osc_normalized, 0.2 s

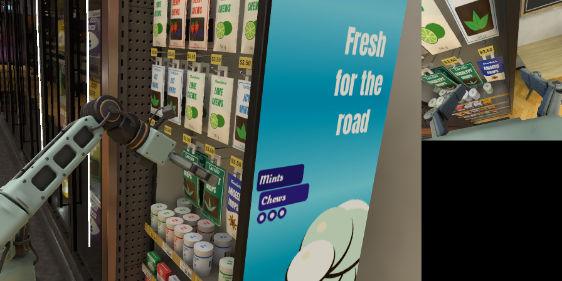R 440 -216 1387, 84 -2 -54, -1 -100 1, 138. Camera -23 -944 1681, 54 81 -24, 84 -54 7

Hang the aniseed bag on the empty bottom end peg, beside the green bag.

done
